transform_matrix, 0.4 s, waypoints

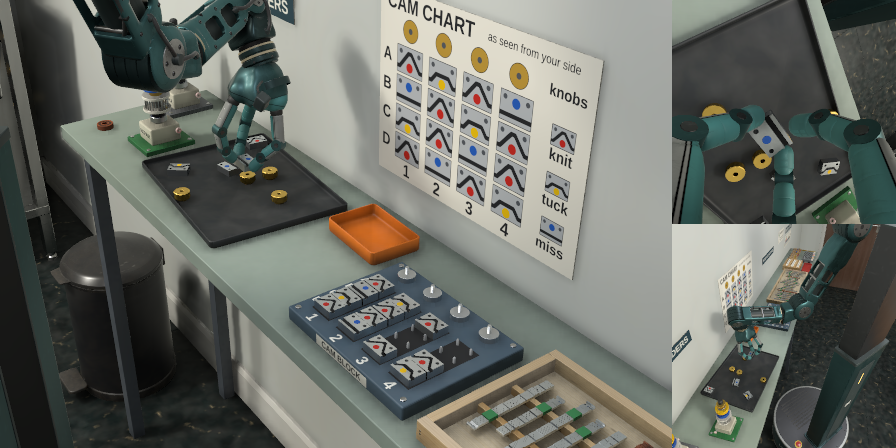R 207 325 93, -29 -18 -94, -91 36 21, 29, tips 0 -28 152, 12 7 148, -23 14 152. Base. Camera 462 -976 729, -7 86 -50, 100 7 -1
matrix: -0.303 -0.907 -0.291 0.207 -0.915 0.362 -0.177 0.325 0.266 0.213 -0.940 0.093; gripper: 0.029; thumb: 0.000 -0.028 0.152; index: 0.012 0.007 0.148; middle: -0.023 0.014 0.152
base: 0.000 0.000 0.000

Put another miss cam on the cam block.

matrix: -0.292 -0.899 -0.325 0.312 -0.909 0.367 -0.198 0.203 0.298 0.237 -0.925 0.102; gripper: 0.013; thumb: 0.000 -0.020 0.149; middle: -0.013 0.006 0.148
